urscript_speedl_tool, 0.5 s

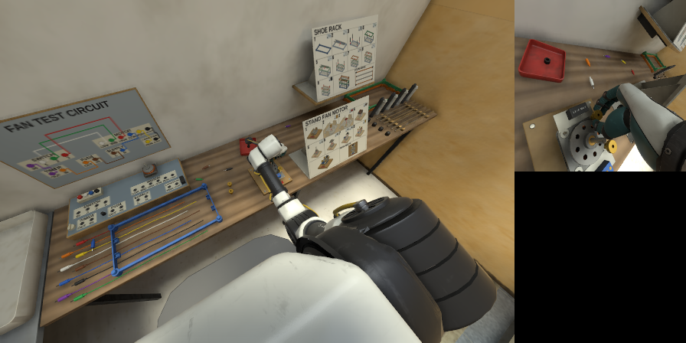R 77 662 540, 0 100 -1, 40 1 92, 14, tips 13 33 124, 24 62 125, 6 61 124, -10 40 66, -22 39 59. Base. Head -29 55. Camera 1553, 0 82 57, 100 0 0

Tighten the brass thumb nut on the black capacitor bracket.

speedl(in_tool([0.004, 0.000, 0.000, 0.01, 0.01, 1.82]), a=5)
rq_move(255)
set_thumb([0.008, 0.019, -0.014])
set_index([-0.001, -0.011, -0.005])
set_middle([0.000, -0.011, -0.004])
set_ring([0.000, 0.000, -0.007])
set_little([0.001, 0.000, -0.006])
set_base([0.000, 0.000, 0.000])
set_head([0.00, 0.00])
